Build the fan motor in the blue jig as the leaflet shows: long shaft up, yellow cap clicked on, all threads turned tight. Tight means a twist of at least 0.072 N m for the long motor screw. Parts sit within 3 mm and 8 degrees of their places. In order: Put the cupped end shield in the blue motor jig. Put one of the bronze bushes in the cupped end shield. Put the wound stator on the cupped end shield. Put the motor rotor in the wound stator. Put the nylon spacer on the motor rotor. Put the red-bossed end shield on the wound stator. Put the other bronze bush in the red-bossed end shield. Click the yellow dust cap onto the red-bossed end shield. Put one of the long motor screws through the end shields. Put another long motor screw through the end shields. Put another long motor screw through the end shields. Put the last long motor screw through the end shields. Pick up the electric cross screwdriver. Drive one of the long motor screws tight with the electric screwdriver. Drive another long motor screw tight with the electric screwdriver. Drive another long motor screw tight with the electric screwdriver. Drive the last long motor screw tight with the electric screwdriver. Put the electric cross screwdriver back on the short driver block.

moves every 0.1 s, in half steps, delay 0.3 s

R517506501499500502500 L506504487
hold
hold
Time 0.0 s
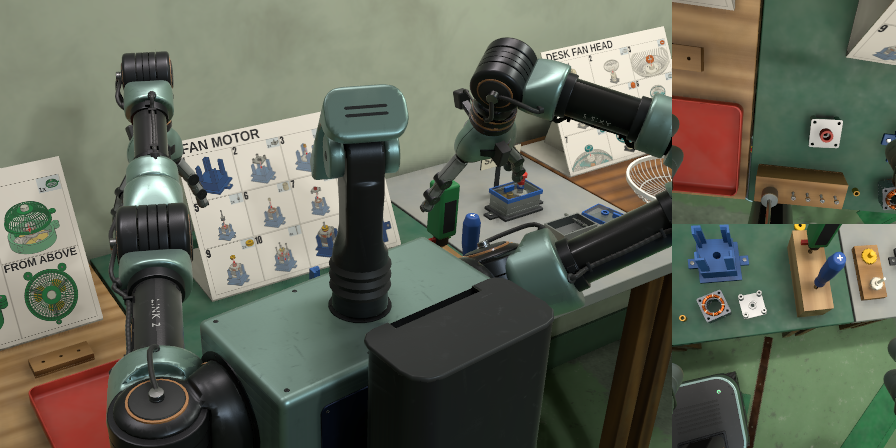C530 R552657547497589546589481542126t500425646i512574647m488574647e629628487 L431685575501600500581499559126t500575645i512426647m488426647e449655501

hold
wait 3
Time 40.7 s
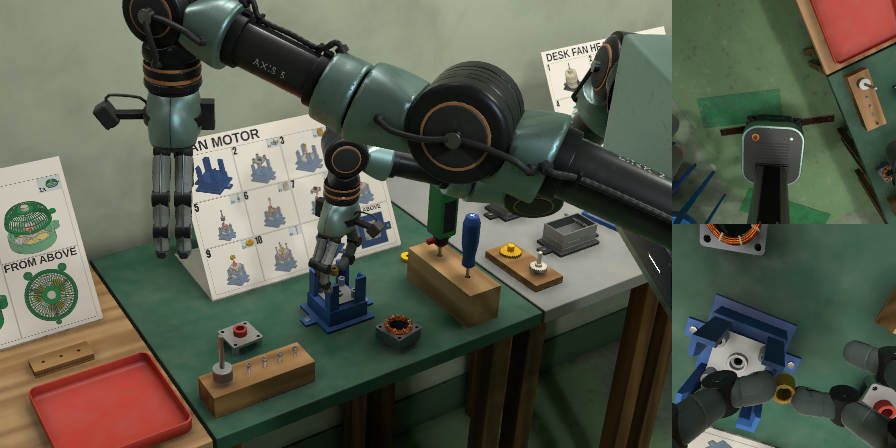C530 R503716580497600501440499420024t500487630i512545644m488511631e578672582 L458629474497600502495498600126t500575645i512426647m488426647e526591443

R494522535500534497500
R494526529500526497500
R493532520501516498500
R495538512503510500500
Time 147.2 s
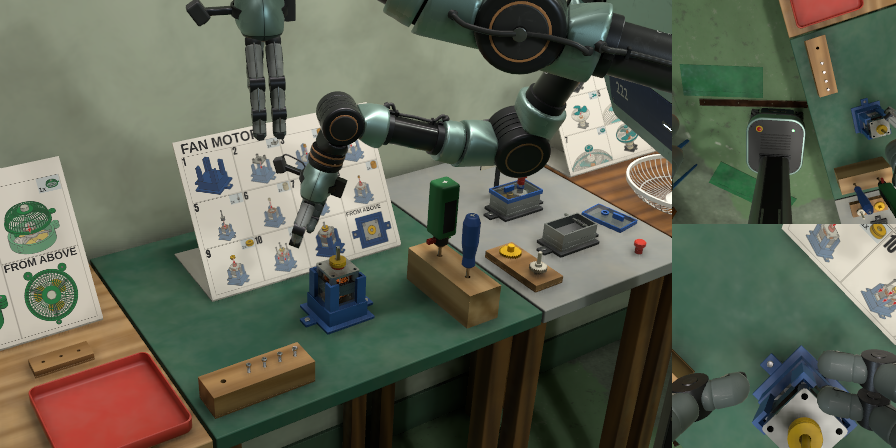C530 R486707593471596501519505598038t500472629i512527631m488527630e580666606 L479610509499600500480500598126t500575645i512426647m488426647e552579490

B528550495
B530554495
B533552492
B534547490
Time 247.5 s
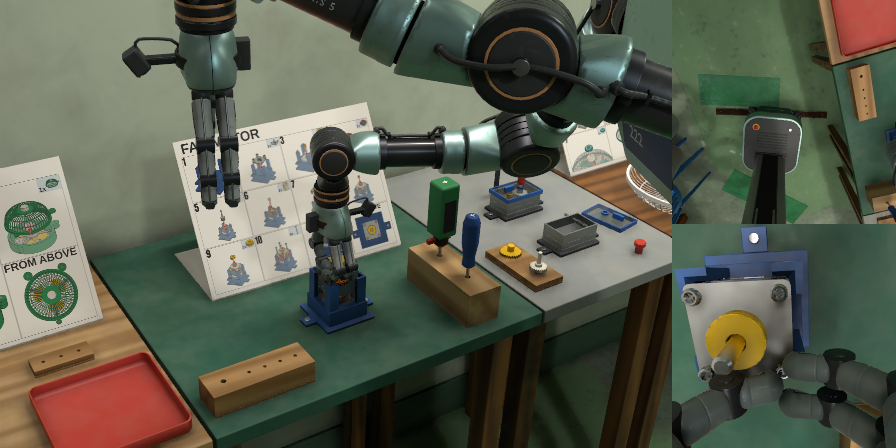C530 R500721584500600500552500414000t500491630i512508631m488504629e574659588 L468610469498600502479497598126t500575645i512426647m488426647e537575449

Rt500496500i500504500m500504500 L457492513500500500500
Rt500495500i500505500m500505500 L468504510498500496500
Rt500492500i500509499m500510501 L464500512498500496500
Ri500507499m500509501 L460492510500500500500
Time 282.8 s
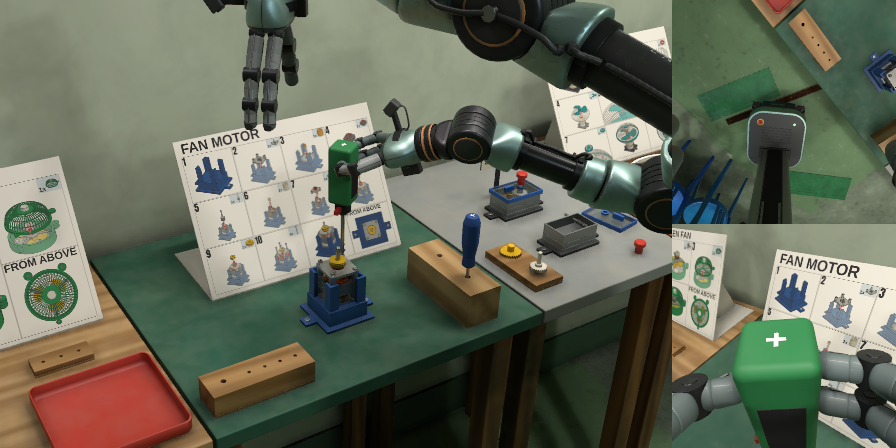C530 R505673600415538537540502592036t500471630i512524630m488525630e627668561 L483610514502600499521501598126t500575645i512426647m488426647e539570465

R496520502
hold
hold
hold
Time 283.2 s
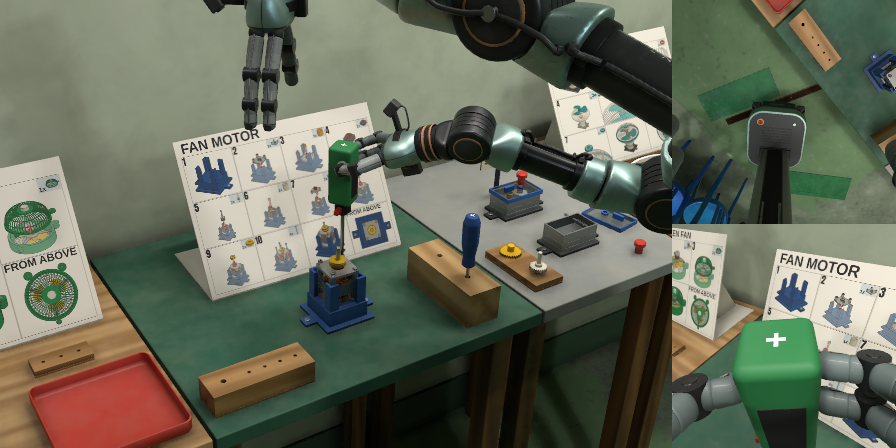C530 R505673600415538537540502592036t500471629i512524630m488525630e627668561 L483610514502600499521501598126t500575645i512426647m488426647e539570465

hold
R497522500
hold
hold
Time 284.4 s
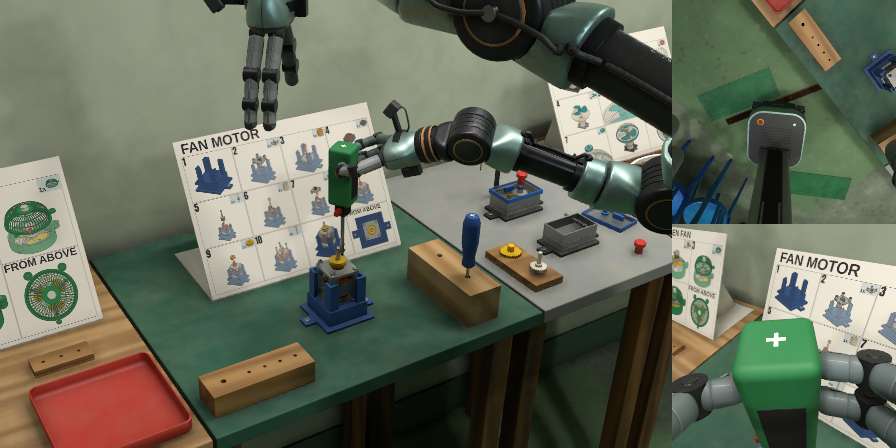C530 R505674600415538537540502592036t500471629i512524630m488525630e627668560 L483610514502600499521501598126t500575645i512426647m488426647e539570465

hold
hold
hold
hold
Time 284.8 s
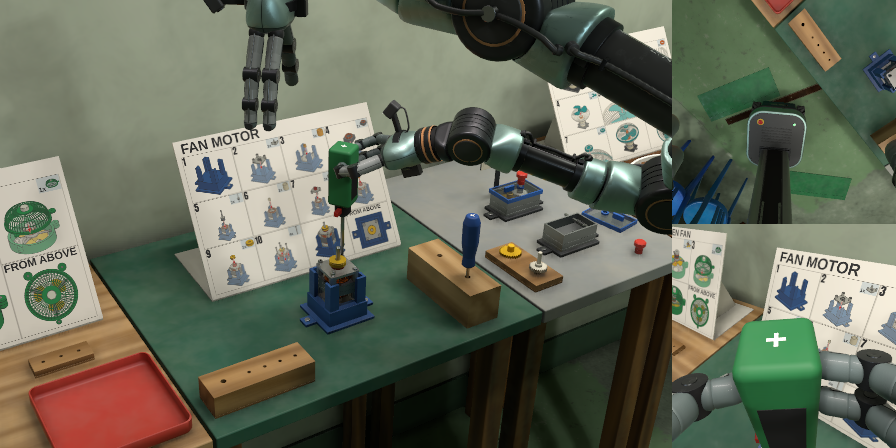C530 R505674600415538537540502592036t500471629i512524630m488525630e627668560 L483610514502600499521501598126t500575645i512426647m488426647e539570465

hold
hold
hold
hold
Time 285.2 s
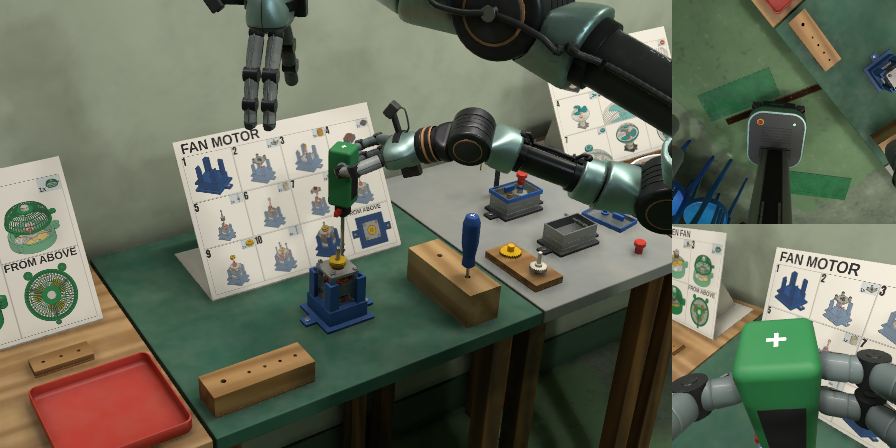C530 R505674600415538537540502592036t500471629i512524630m488525630e627668560 L483610514502600499521501598126t500575645i512426647m488426647e539570465

hold
hold
hold
hold
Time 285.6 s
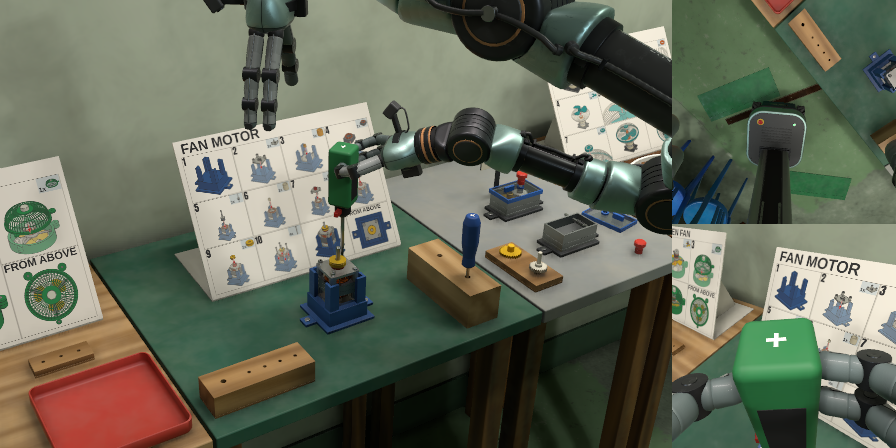C530 R505674600415538537540502592036t500471629i512524630m488525630e627668560 L483610514502600499521501598126t500575645i512426647m488426647e539570465

hold
hold
hold
hold
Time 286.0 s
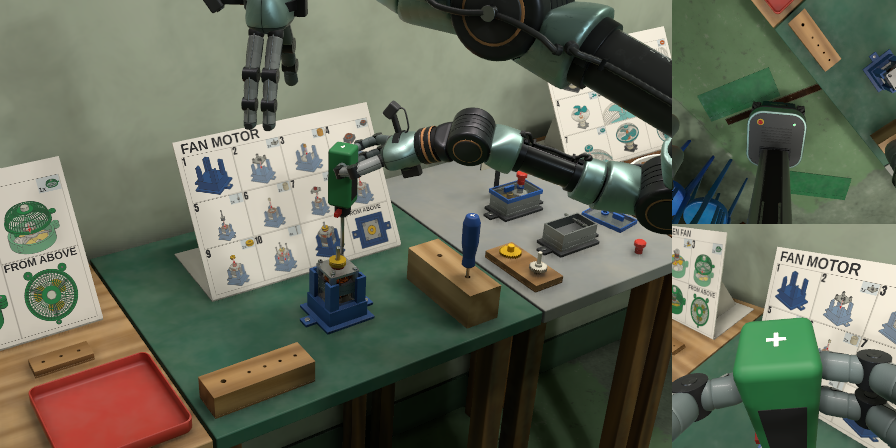C530 R505674601415538536540502592036t500472629i512525630m488525631e627668560 L483610514502600499521501598126t500575645i512426647m488426647e539570465

hold
Rt500513496i500485493m500484493
hold
R497514500
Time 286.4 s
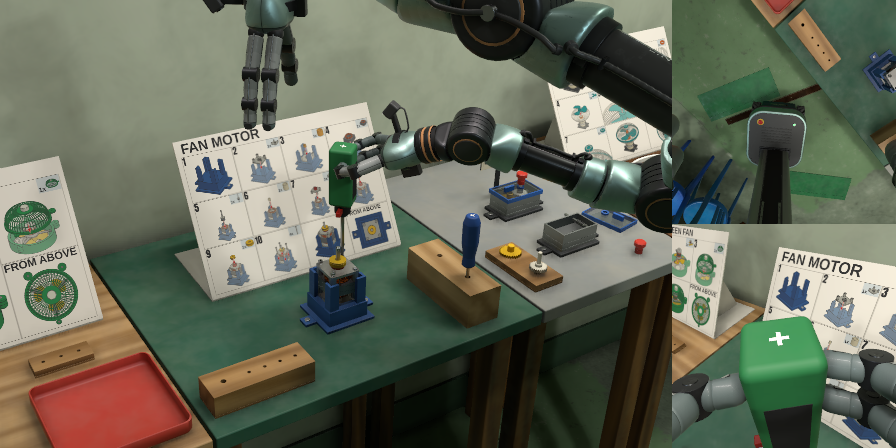C530 R505674601414538535539501592037t500472628i512526632m488527632e627668561 L483610514502600499521501598126t500575645i512426647m488426647e539570465

R497508500
R497506500498502499500
R497506500497494500500
R497506500497486500500
R497506500497484500500
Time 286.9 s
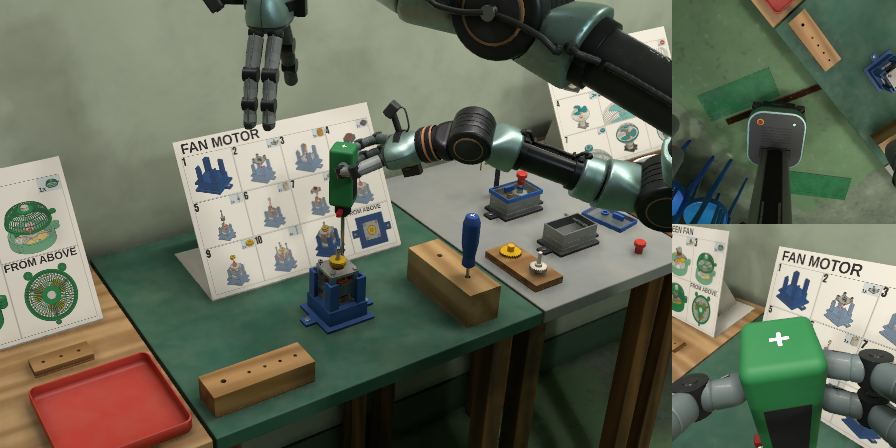C530 R505674601414538534537501593037t500472629i512526632m488527632e627668562 L483610514502600499521501598126t500575645i512426647m488426647e539570465

R497504500500488500500
R497500500
R491494498500502500500t500515494i500488494m500488495
R484482494500510500500
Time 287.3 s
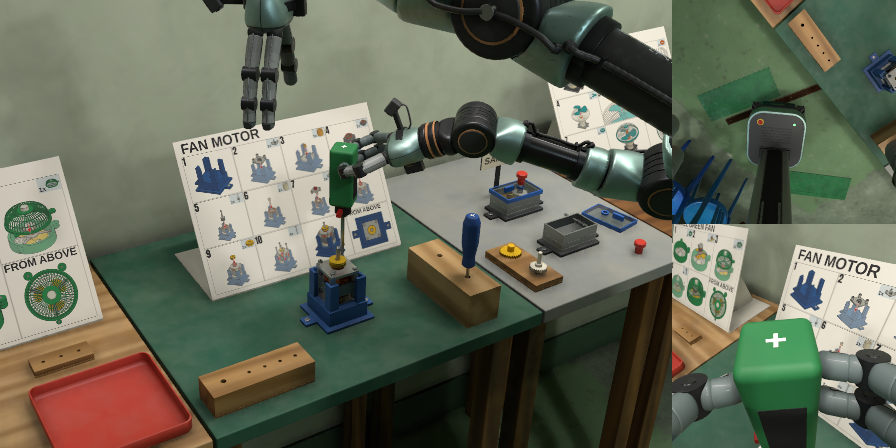C530 R506674601411539524527502596036t500471630i512524630m488524630e630665568 L483610514502600499521501598126t500575645i512426647m488426647e539570465

R470478483502514501500
R456484471502518501500
R453494468500518500500
R459496474500514500500
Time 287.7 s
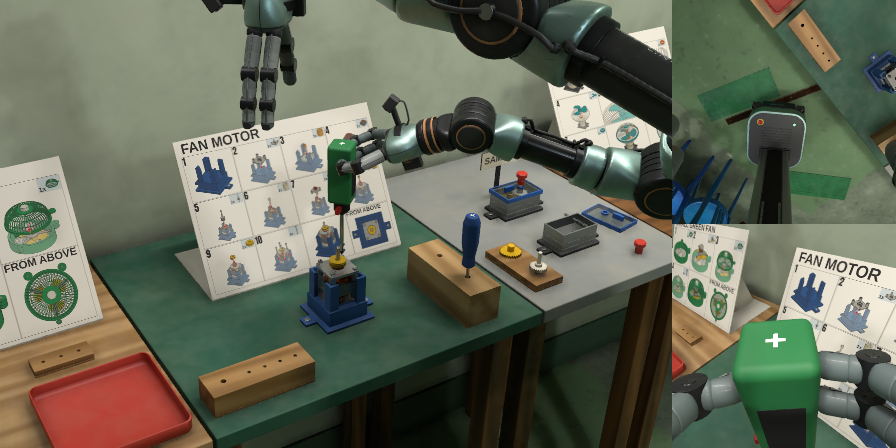C530 R503671600412539529532502595036t500471630i512524630m488524630e626667564 L482610515502600499521501598126t500575645i512426647m488426647e539570465

R475500484500508500500
R488500495
hold
hold
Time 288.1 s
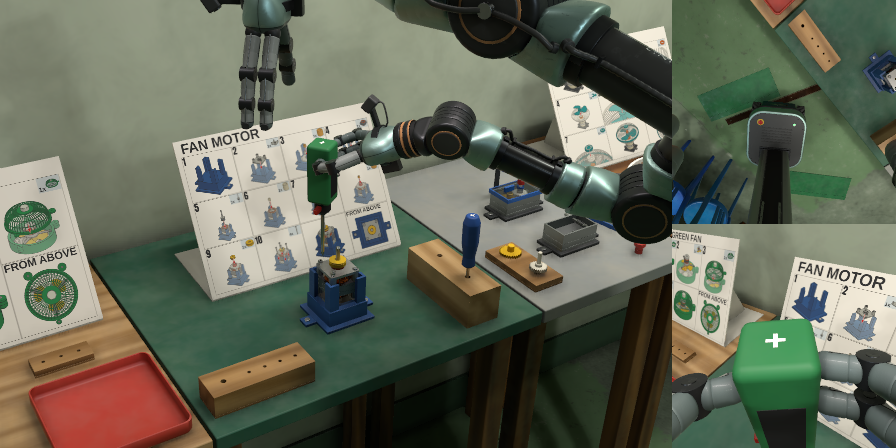C530 R496670595415539537540502591036t500471630i512524630m488524630e616669552 L482610514502600499521500598126t500575645i512426647m488426647e539569465

R496504499
hold
hold
R497504497
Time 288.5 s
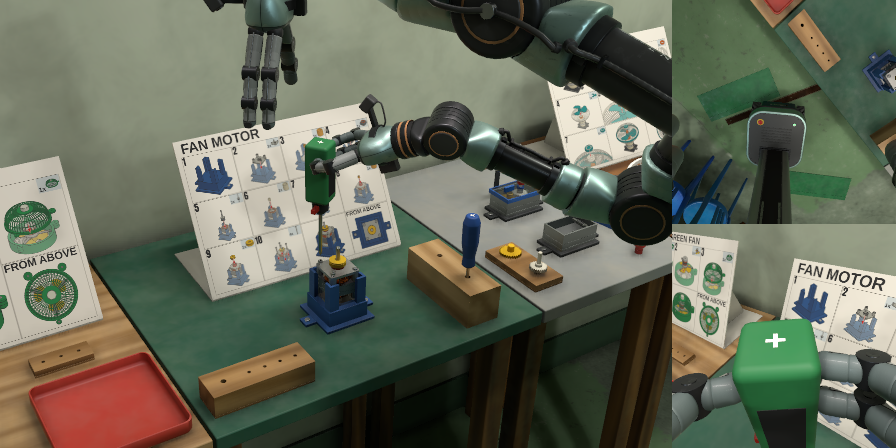C530 R495670595415539537541502591036t500471630i512524630m488524630e615669552 L483610515502600499521501598126t500575645i512426647m488426647e539570465

hold
hold
hold
hold
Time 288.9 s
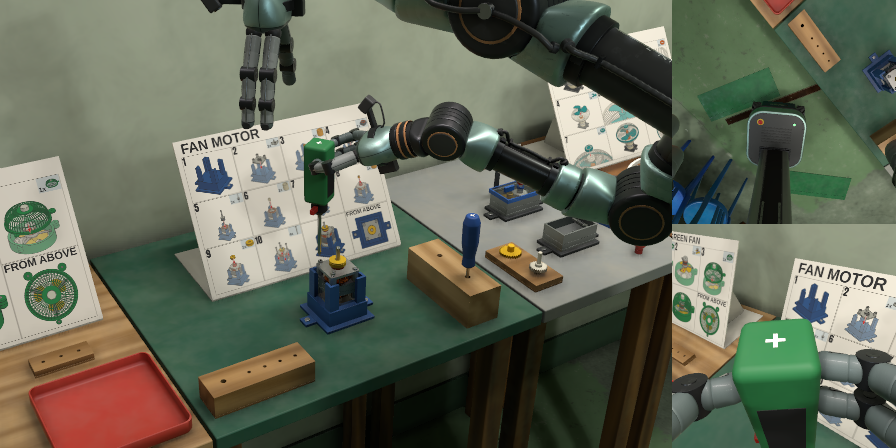C530 R495670595415539537541502591036t500471630i512524630m488524630e615669552 L482610515502600499521501598126t500575645i512426647m488426647e539570465

R497506500
R499510502
R499510502
R497508500
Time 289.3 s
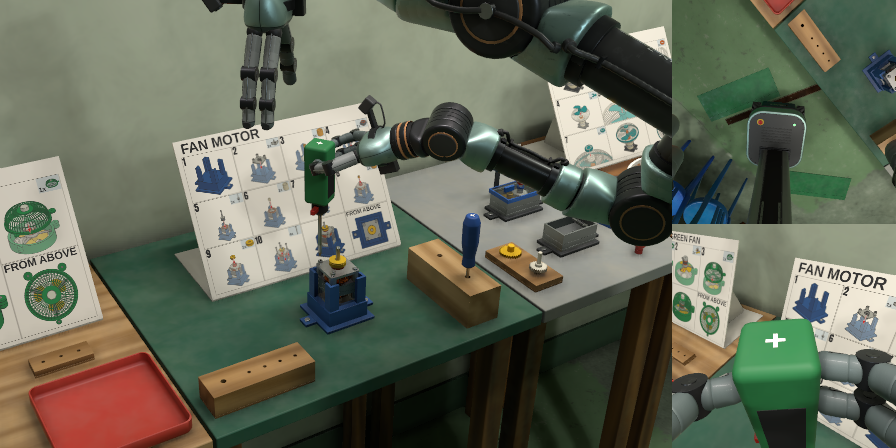C530 R495670595415538537541502591036t500471630i512524630m488524630e615669552 L482610514502600499521501598126t500575645i512426647m488426647e539570465

R496508499
R497510497
R497514497
R498516499
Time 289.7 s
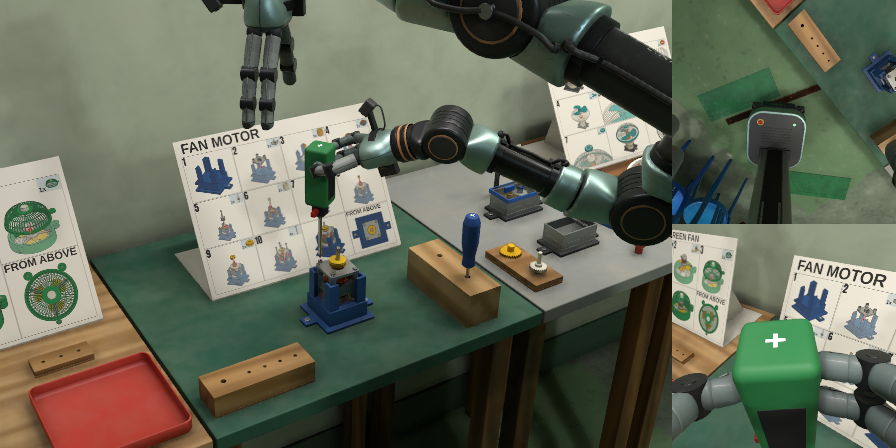C530 R495672595415539537541502591036t500471630i512524630m488524630e616669552 L482610514502600499521501598126t500575645i512426647m488426647e539570465

R497516500
R497520500
hold
hold
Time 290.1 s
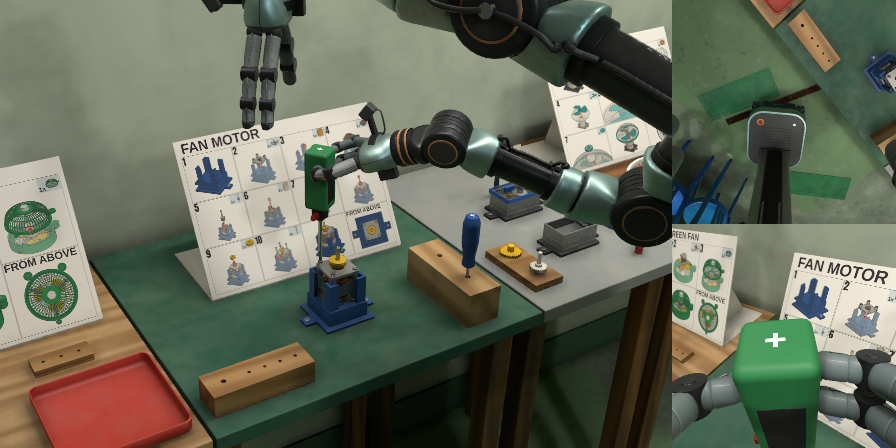C530 R496673595415538537541502591036t500471630i512524630m488524630e616669552 L482610514502600499521501598126t500575645i512426647m488426647e539570465

R496520502t500516493i500489495
R496520502
hold
R497520500
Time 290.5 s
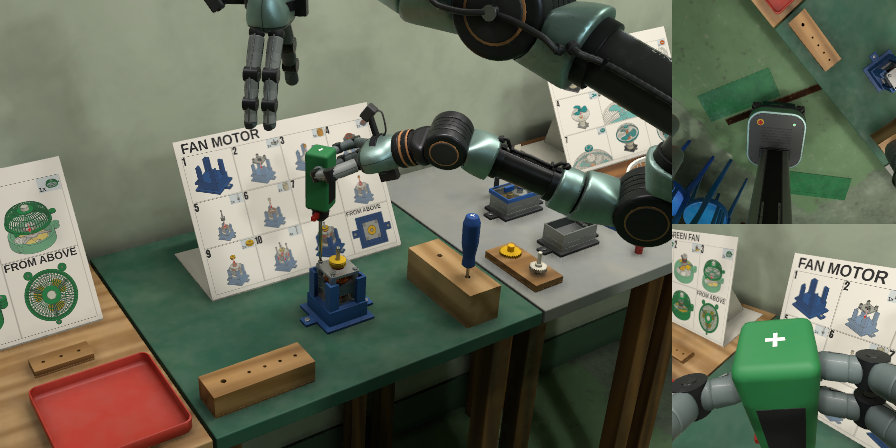C530 R496673595415538537541502591036t500471630i512524630m488524630e616669552 L483610514502600499521500598126t500575645i512426647m488426647e539570465

hold
hold
R496522502
hold
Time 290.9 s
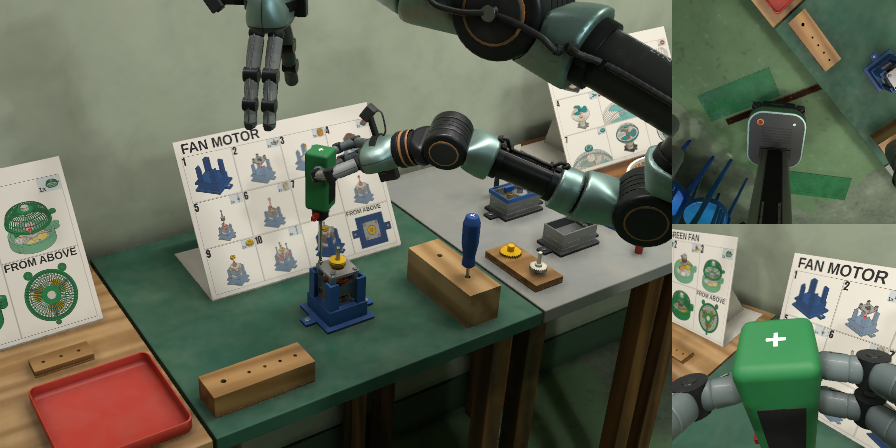C530 R496673595415538537541502591036t500471630i512524630m488525630e616669552 L483610514502600499521501598126t500575645i512426647m488426647e539570465

hold
R497522500
hold
hold
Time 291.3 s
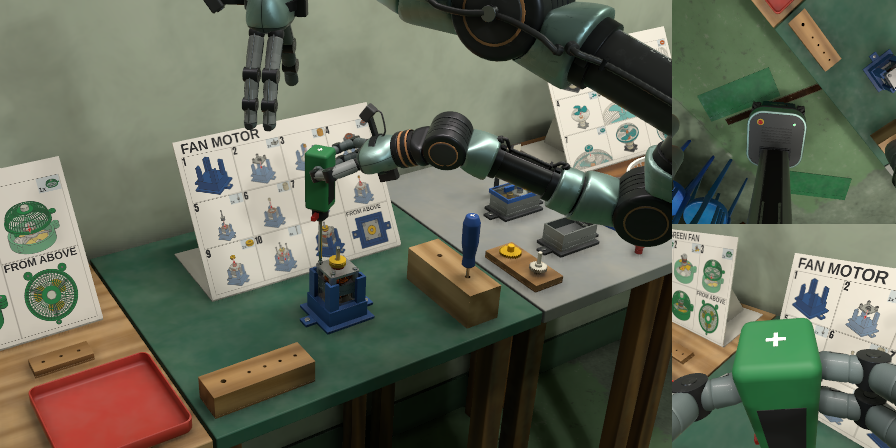C530 R495673595415537537540502591036t500471630i512524630m488525630e616669552 L483610514502600499521501598126t500575645i512426647m488426647e539570465

R497522500
hold
hold
hold
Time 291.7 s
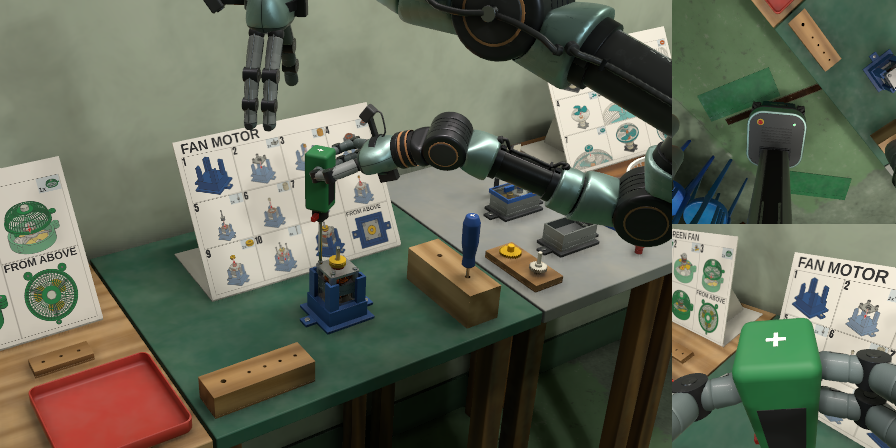C530 R495674595415537537540502591036t500471630i512524630m488525630e616669552 L483610514502600499521501598126t500575645i512426647m488426647e539570465

hold
R497522500
hold
R497522500
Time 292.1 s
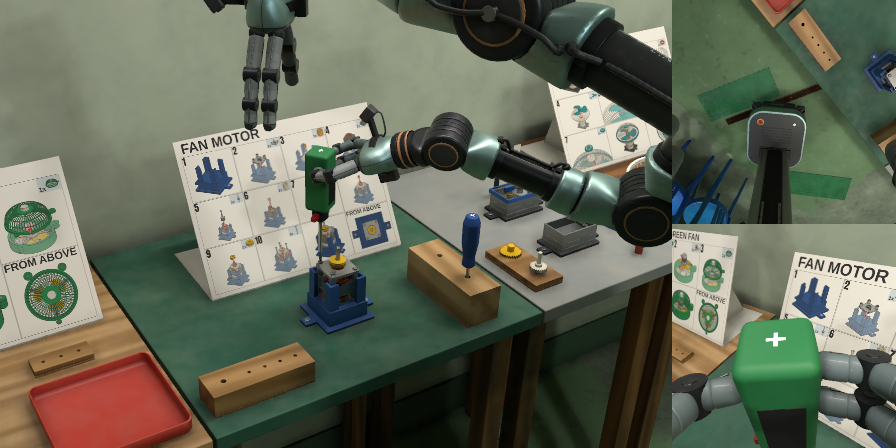C530 R496674595415537537540502591036t500471630i512524630m488525630e616669552 L483610514502600499521501598126t500575645i512426647m488426647e539570465

hold
hold
hold
hold
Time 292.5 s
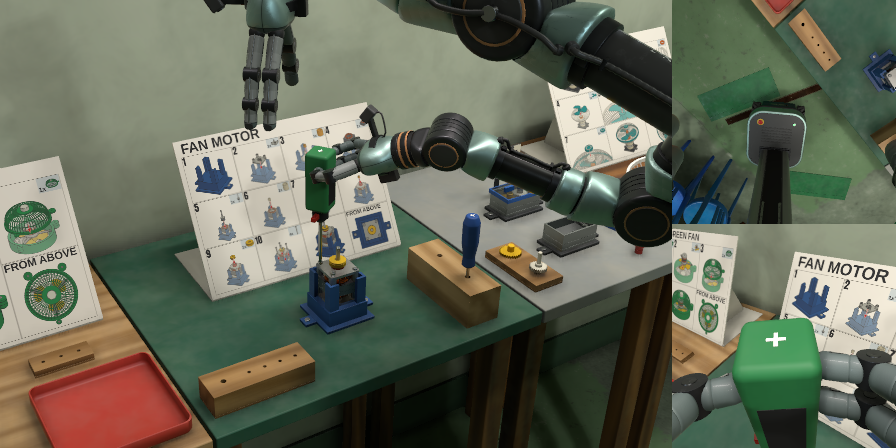C530 R496674595415537537540502591036t500471630i512524630m488525630e616669552 L483610514502600499521501598126t500575645i512426647m488426647e539570465

hold
hold
hold
hold
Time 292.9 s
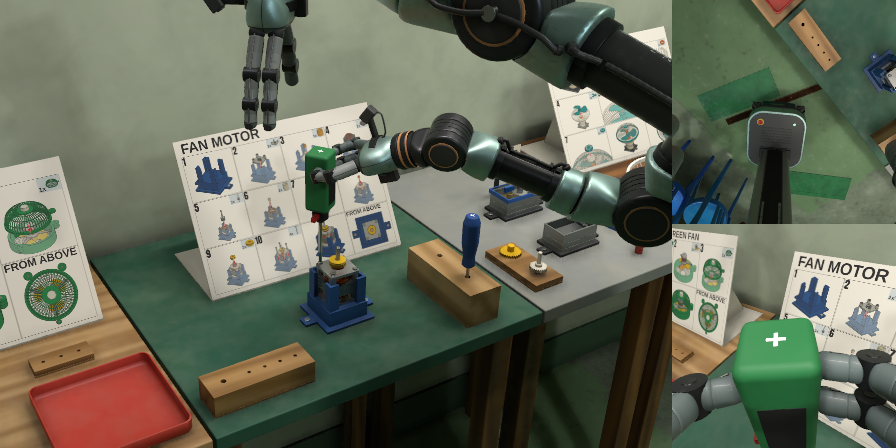C530 R496674595415538537540502591036t500471630i512524630m488525630e616669552 L483610514502600499521501598126t500575645i512426647m488426647e539570465

hold
hold
hold
hold
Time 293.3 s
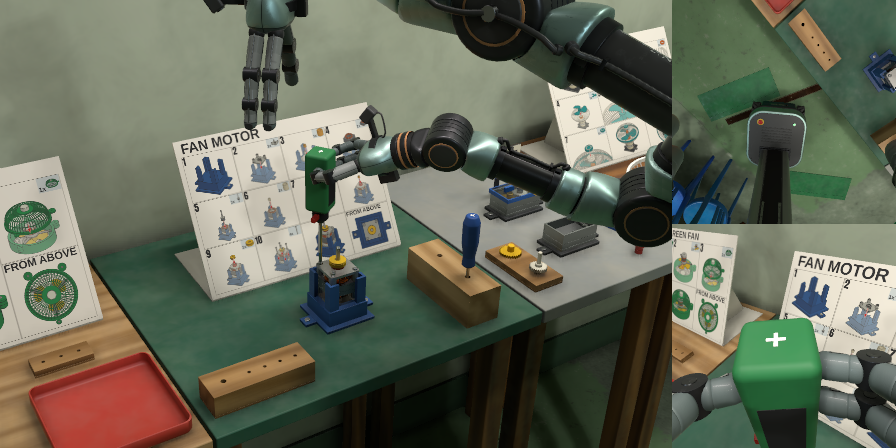C530 R496674595415538537541502591036t500471630i512524630m488525630e616669552 L483610514502600499521501598126t500575645i512426647m488426647e539570465

hold
hold
hold
hold
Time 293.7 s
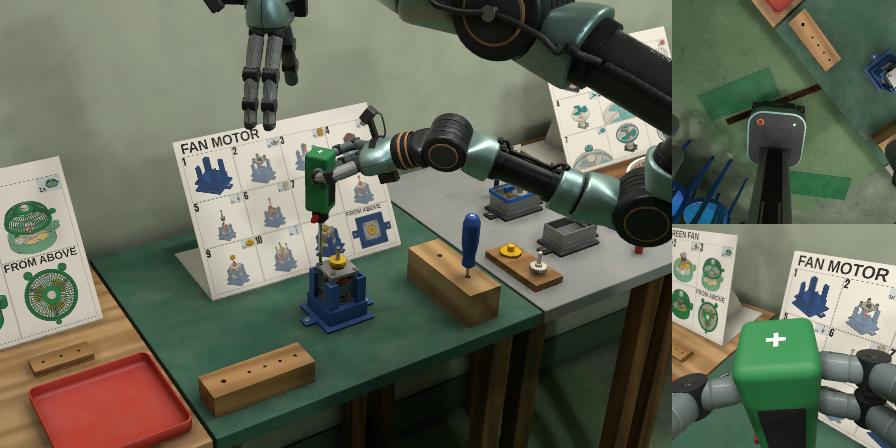C530 R496674595415538537541502591036t500471630i512524630m488525630e616669552 L483610514502600499521501598126t500575645i512426647m488426647e539570465

hold
hold
hold
hold
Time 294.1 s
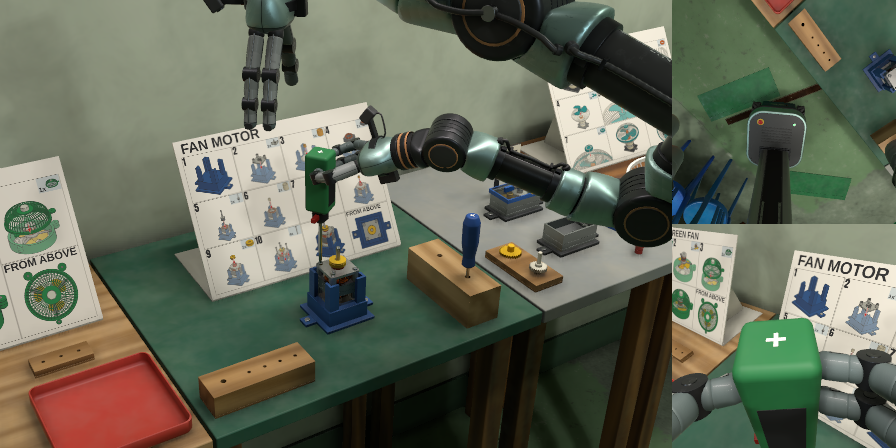C530 R496674595415538537541502591036t500471630i512524630m488525630e616669552 L483610514502600499521501598126t500575645i512426647m488426647e539570465

hold
R497518500
hold
hold
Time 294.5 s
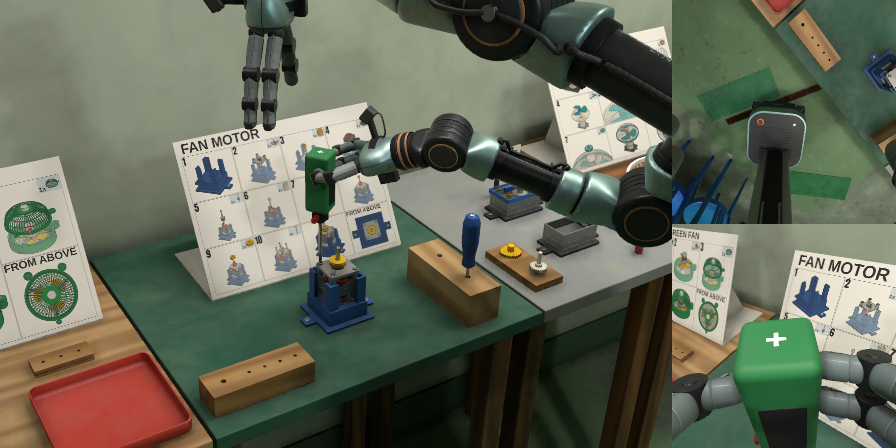C530 R496674595415538536540502592036t500472629i512524630m488525630e616669552 L483610514502600499521501598126t500575645i512426647m488426647e539570465

hold
hold
hold
hold
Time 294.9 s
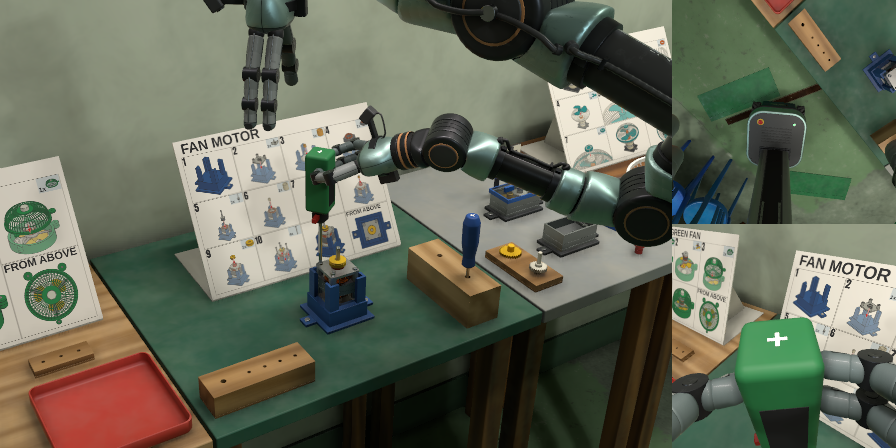C530 R496674595415538536540502592036t500472629i512525631m488526631e616669552 L483610514502600499521501598126t500575645i512426647m488426647e539570465

hold
hold
hold
hold
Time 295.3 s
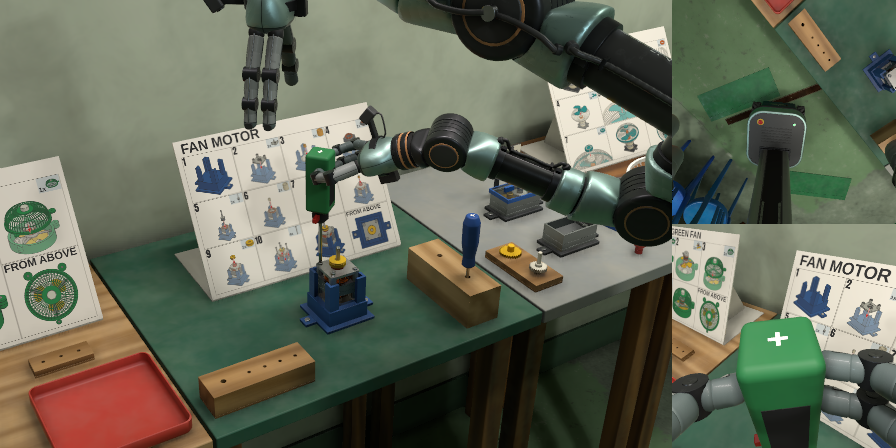C530 R496674595415538536539502592037t500472629i512525631m488526631e617669552 L483610514502600499521501598126t500575645i512426647m488426647e539570465

Rt500513496i500485494m500484493
hold
R497512500
R497506500496504499500
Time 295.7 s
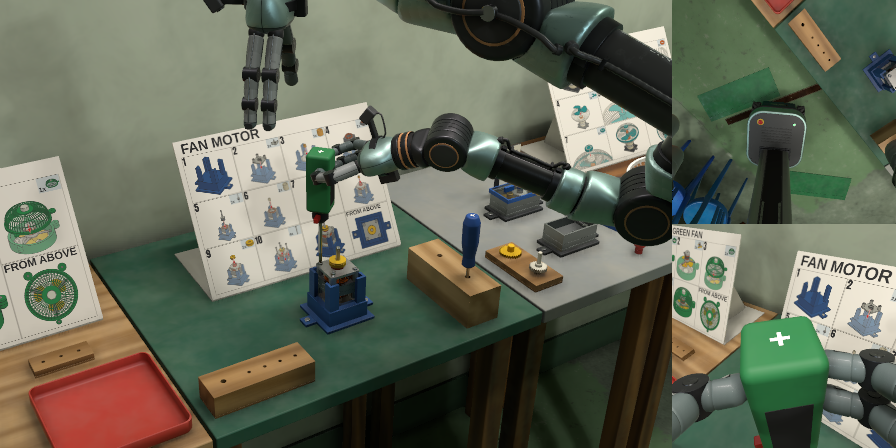C530 R496674595414537536539501592037t500472628i512526632m488527632e617669553 L483610514502600499521501598126t500575645i512426647m488426647e539570465

R496506499496496499500
R496504499497490500500
R497504500499484502500
R497504500500484500500
R497502500
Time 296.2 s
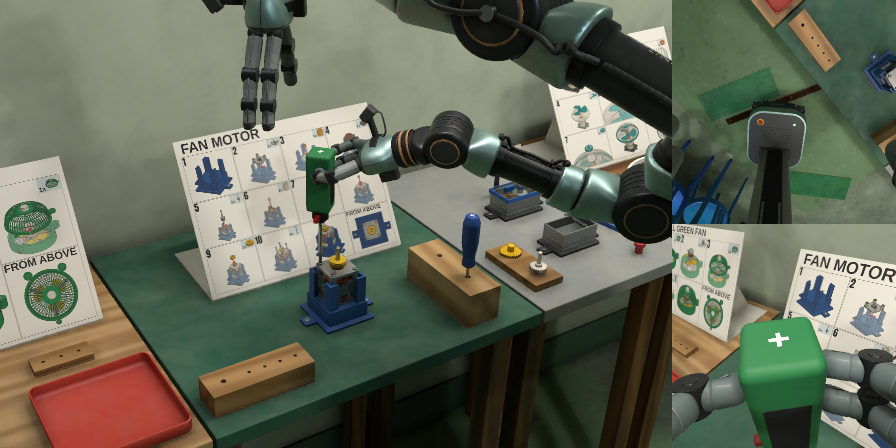C530 R496674595412538530533502594037t500472629i512525631m488526631e618669555 L483610514502600499521501598126t500575645i512426647m488426647e539570465

R497498497t500515494i500488495m500488495
R499488492500506500500
R504480483500510500500
R513482466500516500500
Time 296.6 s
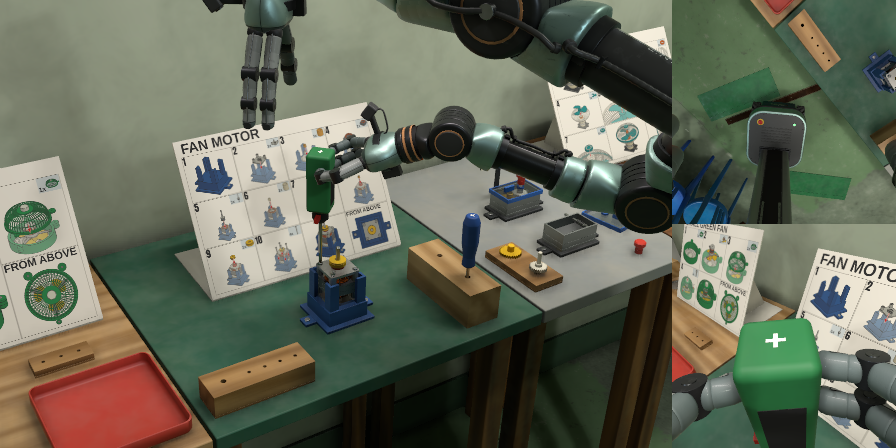C530 R496674595411539524527502596036t500471630i512524631m488525630e619668559 L482610514502600499521501598126t500575645i512426647m488426647e539570465

R522490453500518500500
R520494454500516500500
R516498466500512500500
R506502484
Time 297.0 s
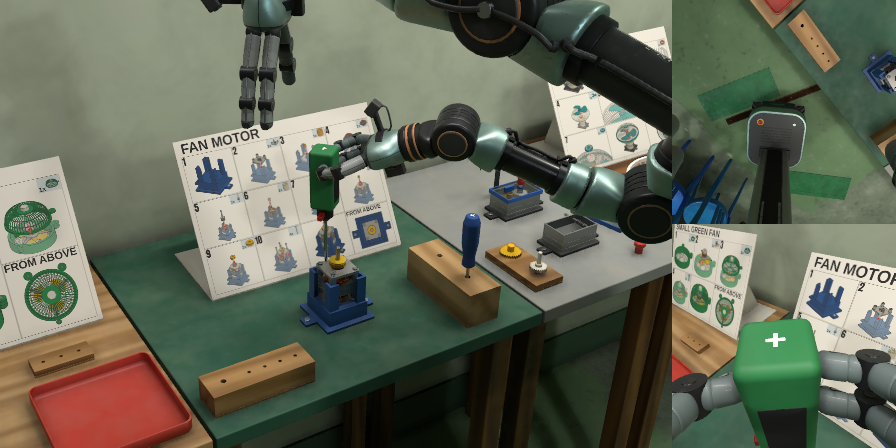C530 R499671590414539532536502593036t500471630i512524631m488525630e620670550 L482610515502600499521501598126t500575645i512426647m488426647e539569465

R498504496
hold
hold
hold
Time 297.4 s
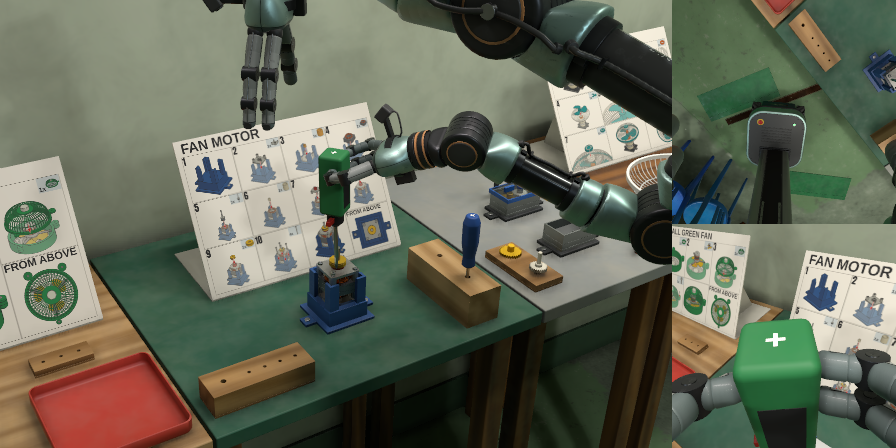C530 R502670585416539537541502591036t500471630i512524631m488525630e620671543 L483610514502600499521500598126t500575645i512426647m488426647e539570465

hold
R500500494
hold
hold
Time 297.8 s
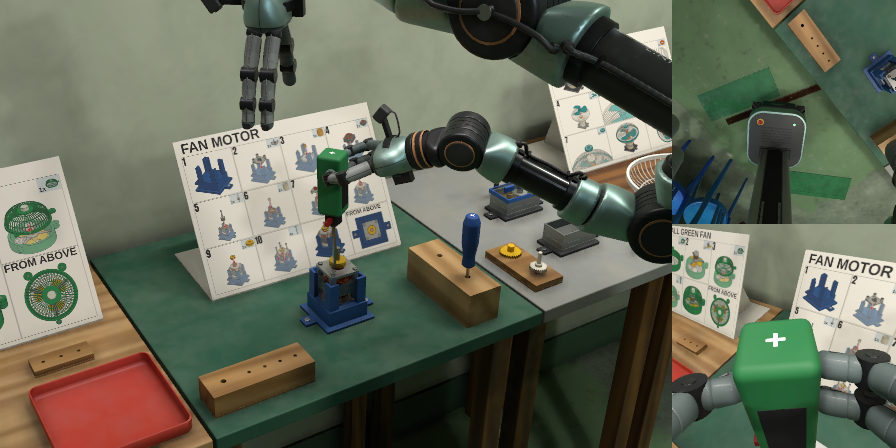C530 R501670586415539537541502591036t500471630i512524631m488525630e620671543 L482610515502600499521501598126t500575645i512426647m488426647e539570465

hold
hold
hold
R497508500502502504500
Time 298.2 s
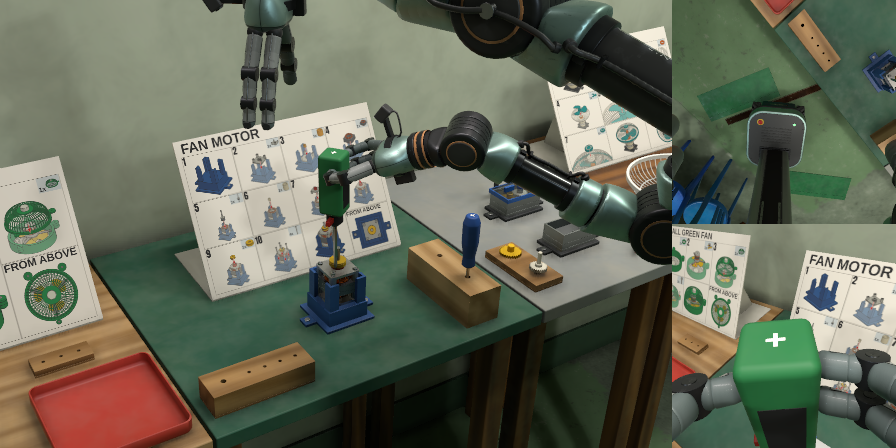C530 R501670585415539537541502591036t500471630i512524631m488525630e620671543 L483610514502600499521501598126t500575645i512426647m488426647e539570465

R499510502
R498510499502500504500
R498504499
R498508499
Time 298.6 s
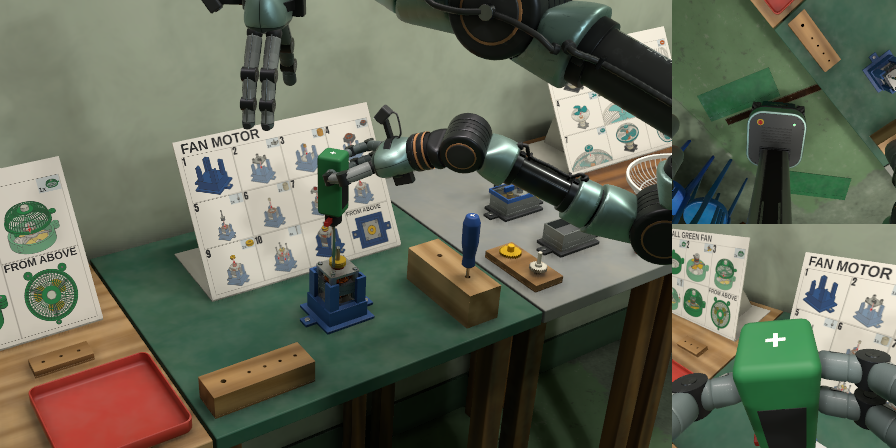C530 R501671586415537537541503591036t500471630i512524631m488525630e621672542 L482610514502600499521501598126t500575645i512426647m488426647e539570465

R497510497
R496516499
R496518499
R497518500
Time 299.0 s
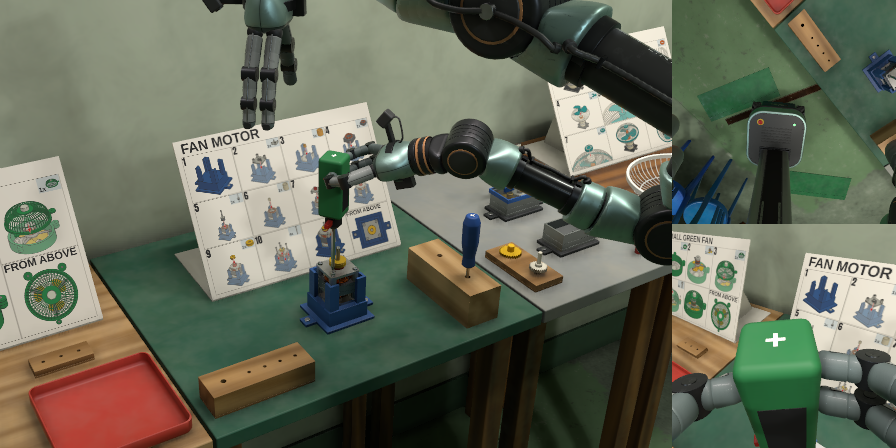C530 R501672585414536537541503591036t500471630i512524631m488525630e622672542 L483610514502600499521501598126t500575645i512426647m488426647e539570465

R498518499
R498520499
hold
hold
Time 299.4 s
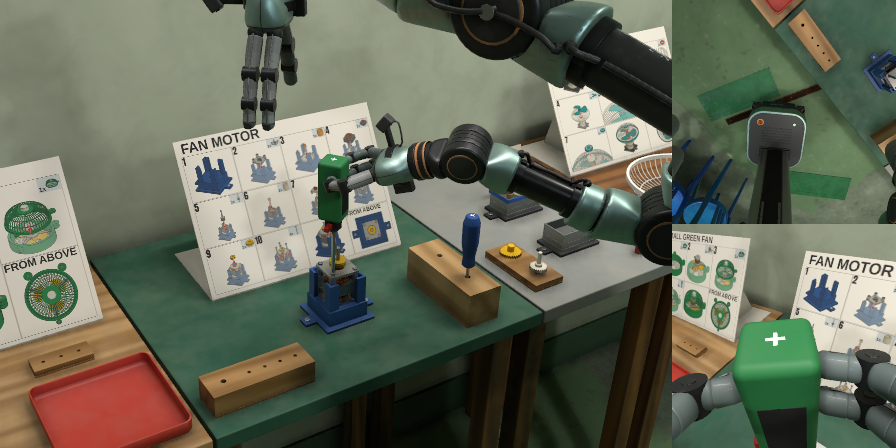C530 R501673585414535537541503591036t500471630i512524631m488525630e622672542 L483610514502600499521501598126t500575645i512426647m488426647e539570465

hold
hold
R497520500
hold
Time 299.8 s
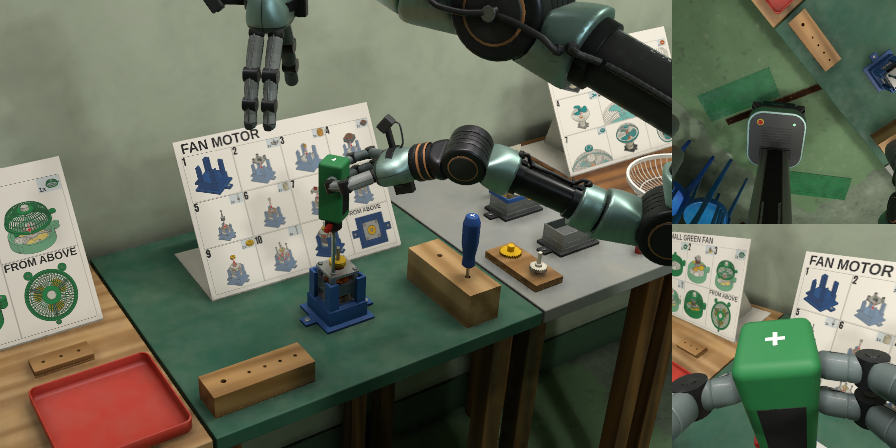C530 R501673585414535537541503591036t500471630i512524631m488525630e622672542 L483610514502600499521501598126t500575645i512426647m488426647e539570465

hold
hold
R497520500t500516493m500489496
hold
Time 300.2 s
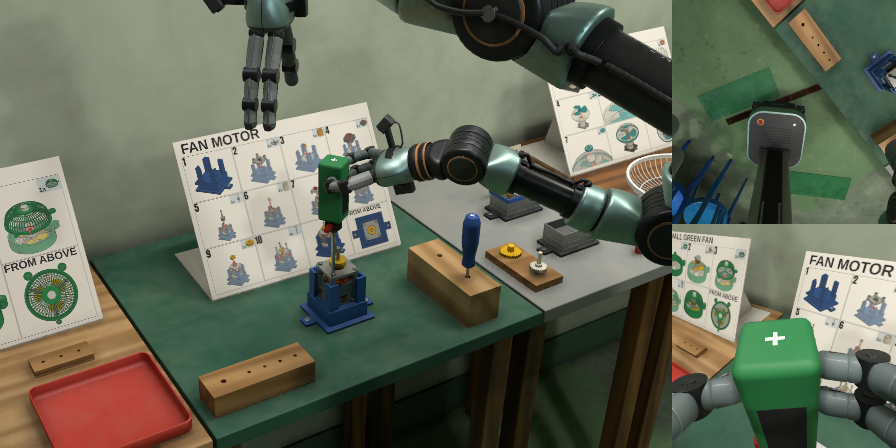C530 R501673585414535537541503591036t500471630i512524631m488525630e622672542 L483610514502600499521501598126t500575645i512426647m488426647e539570465

hold
hold
R497522500
hold
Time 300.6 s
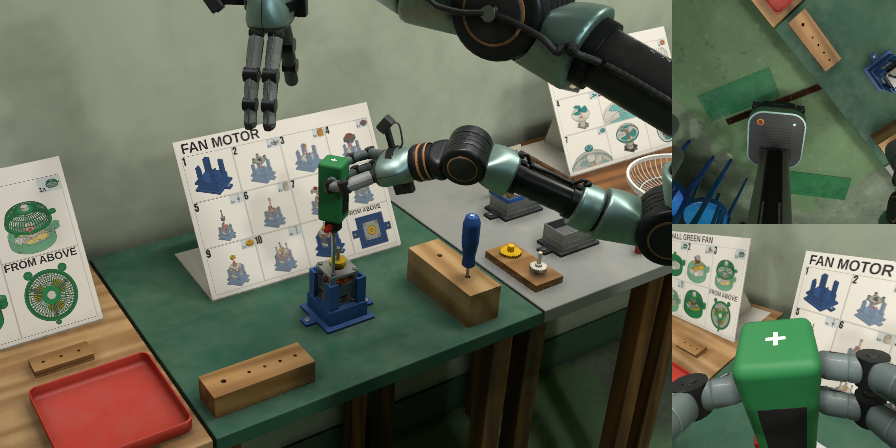C530 R501673585414535537541503591036t500471630i512524631m488525630e622672542 L483610514502600499521501598126t500575645i512426647m488426647e539570465

hold
hold
hold
hold
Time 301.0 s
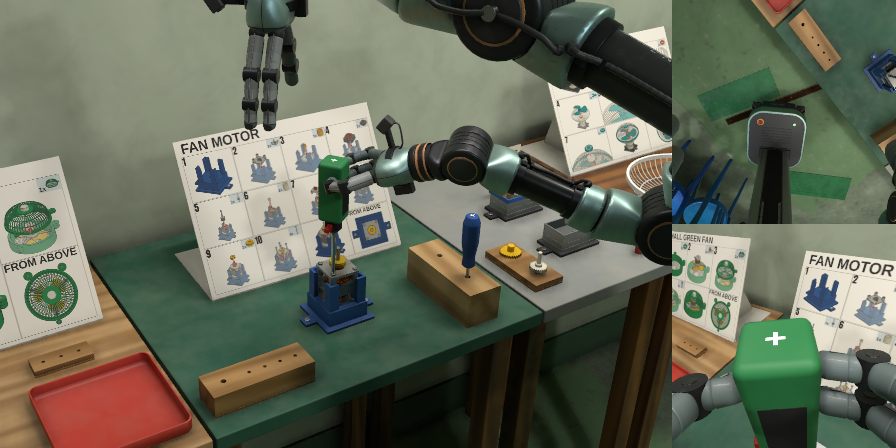C530 R501674585414535537540503591036t500471630i512524631m488525630e622672542 L483610514502600499521501598126t500575645i512426647m488426647e539570465

R498522499
hold
hold
R496522499
